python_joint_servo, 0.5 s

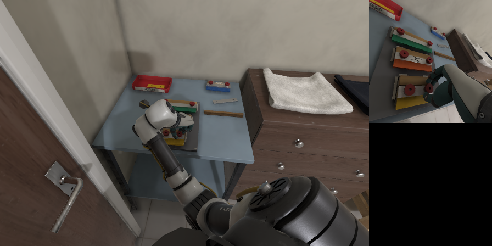R joints 20 4 102 -33 -107 61, 449 -351 57, 0 0 -100, 24 -97 0, 24, tips 15 27 124, 24 66 125, 6 66 124, -10 43 56, -22 41 51. Torso joints 358. Base. Head -39 44. Camera 70 -55 611, 53 -45 -72, -63 -77 2
arm.servo_j([0.347, 0.070, 1.784, -0.582, -1.860, 1.071])
arm.gripper.move(0.024)
arm.move_thumb(0.015, 0.027, 0.124)
arm.move_index(0.024, 0.066, 0.125)
arm.move_middle(0.006, 0.066, 0.124)
arm.move_ring(-0.010, 0.043, 0.056)
arm.move_little(-0.022, 0.041, 0.051)
torso.move(0.358)
base.move(0.000, 0.000, 0.000)
head.move(-0.688, 0.771)

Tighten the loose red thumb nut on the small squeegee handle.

arm.servo_j([0.101, 0.466, 2.093, 0.223, -1.532, 0.464])
arm.gripper.move(0.035)
arm.move_thumb(0.015, 0.022, 0.124)
arm.move_index(0.024, 0.071, 0.125)
arm.move_middle(0.006, 0.072, 0.125)
arm.move_ring(-0.010, 0.040, 0.064)
arm.move_little(-0.021, 0.040, 0.058)
head.move(-0.686, 0.772)
